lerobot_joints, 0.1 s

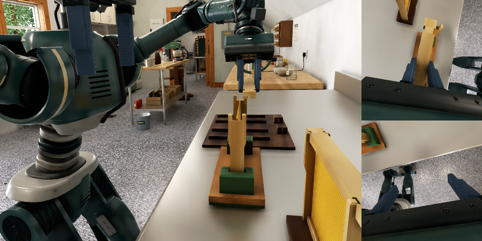R joints 163 72 -124 113 -56 116 -137, 298 -353 1206, -1 0 -100, -1 -100 0, 110. L joints 119 22 -107 86 -47 62 -35, 480 -26 1122, 1 -49 -87, -100 -1 -1, 24. Torso joints 394. Base. Camera 478 -732 1224, -22 94 -25, 98 21 -4
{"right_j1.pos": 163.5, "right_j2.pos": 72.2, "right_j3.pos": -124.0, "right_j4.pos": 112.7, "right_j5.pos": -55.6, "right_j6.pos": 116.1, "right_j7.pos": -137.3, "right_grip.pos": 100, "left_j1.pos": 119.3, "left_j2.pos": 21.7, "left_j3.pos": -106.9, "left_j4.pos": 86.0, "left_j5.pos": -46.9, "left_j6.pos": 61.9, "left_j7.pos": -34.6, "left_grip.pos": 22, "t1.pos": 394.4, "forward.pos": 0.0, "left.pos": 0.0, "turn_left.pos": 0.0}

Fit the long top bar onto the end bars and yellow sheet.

{"right_j1.pos": 163.5, "right_j2.pos": 72.1, "right_j3.pos": -124.0, "right_j4.pos": 112.7, "right_j5.pos": -55.5, "right_j6.pos": 116.1, "right_j7.pos": -137.2, "right_grip.pos": 100, "left_j1.pos": 119.3, "left_j2.pos": 18.2, "left_j3.pos": -106.8, "left_j4.pos": 88.0, "left_j5.pos": -48.1, "left_j6.pos": 58.3, "left_j7.pos": -30.0, "left_grip.pos": 13, "t1.pos": 394.5, "forward.pos": 0.0, "left.pos": 0.1, "turn_left.pos": 0.0}
